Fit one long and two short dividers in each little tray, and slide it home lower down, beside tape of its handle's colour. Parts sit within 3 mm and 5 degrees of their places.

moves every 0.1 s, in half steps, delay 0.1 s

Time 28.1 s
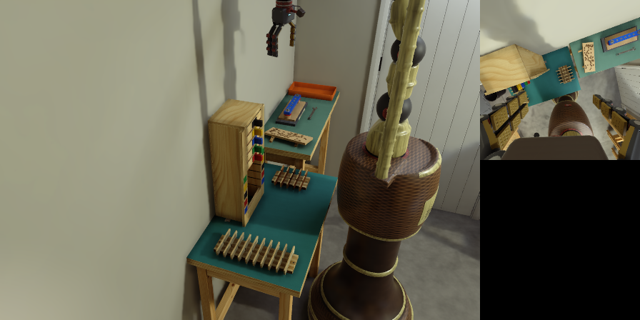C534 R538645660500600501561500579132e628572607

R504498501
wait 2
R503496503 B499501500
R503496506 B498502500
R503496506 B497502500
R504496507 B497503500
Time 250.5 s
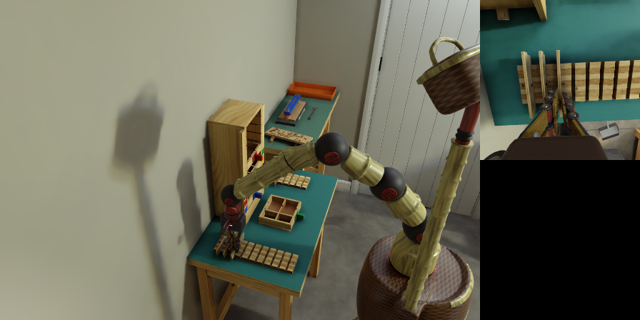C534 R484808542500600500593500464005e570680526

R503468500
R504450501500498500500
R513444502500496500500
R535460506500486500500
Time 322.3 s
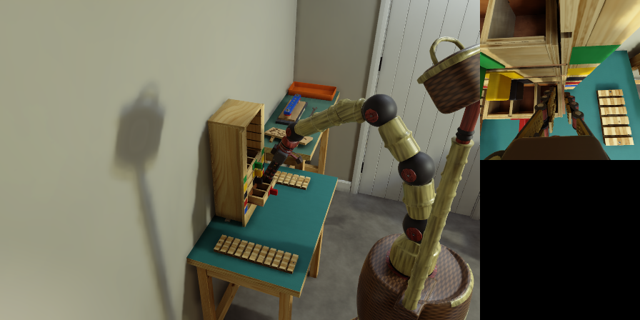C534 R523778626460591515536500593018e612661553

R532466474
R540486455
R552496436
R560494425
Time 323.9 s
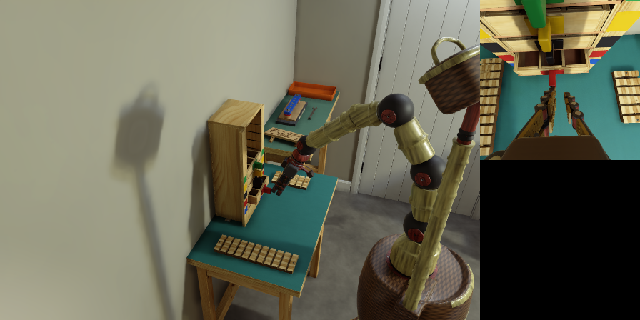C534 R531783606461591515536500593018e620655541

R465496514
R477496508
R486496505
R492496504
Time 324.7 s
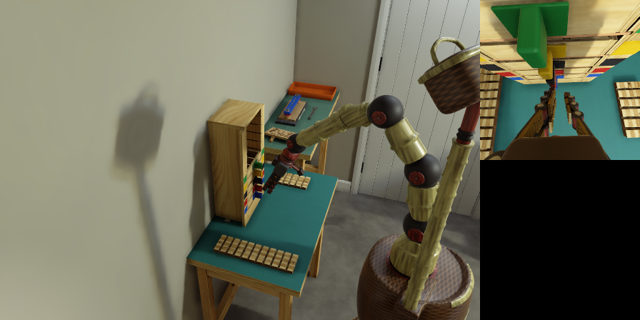C534 R522783609460591515536500593018e614658544

R526492492
R543488485
R558482478
R572474474
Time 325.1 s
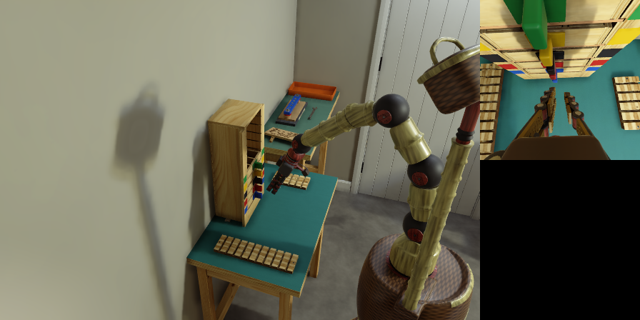C534 R529781607460591515536500593020e617656542

R579468471
R576468471e551472465
R568470476
R547476483
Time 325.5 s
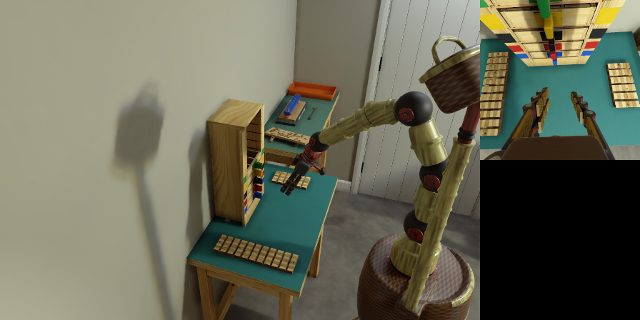C534 R545775600460590515536500593049e630650533

R531486488
R514492495
hold
hold
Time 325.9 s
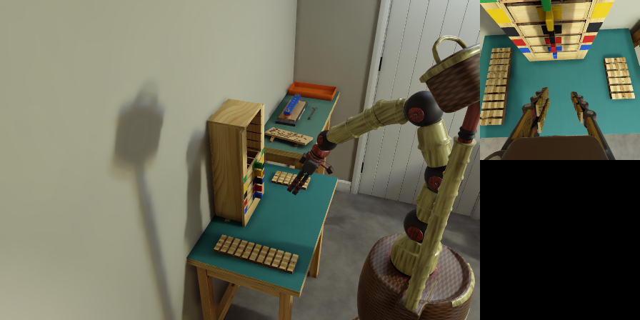C534 R550773598460591515536500593049e636648528

hold
hold
hold
hold
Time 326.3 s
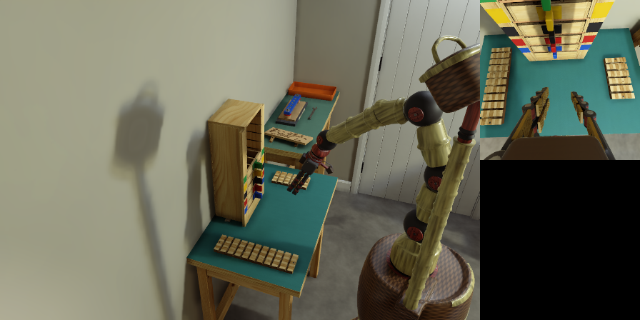C534 R550773598461591515536500593049e636648529

hold
hold
hold
hold
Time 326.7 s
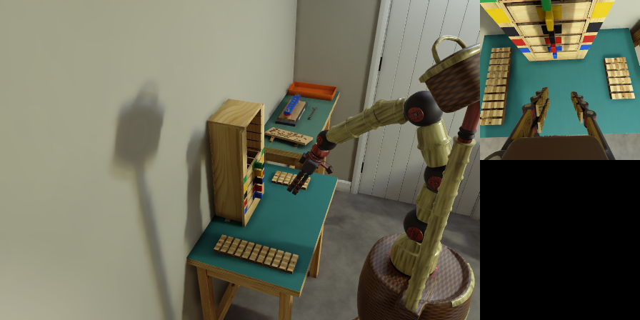C534 R550773598461591515536500593049e636648529

done
